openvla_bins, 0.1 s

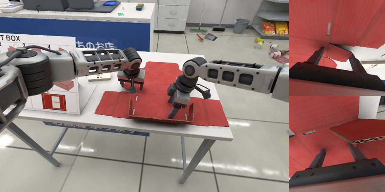R 111 50 590, -24 67 71, -12 70 -70, 75. L -60 -49 682, -6 39 92, -99 -15 -1, 79. Base. Head 8 45. Camera 1268, 0 -71 -71

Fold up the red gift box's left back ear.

128 128 128 128 128 128 173 129 126 126 129 119 137 177 128 128 128 128 128
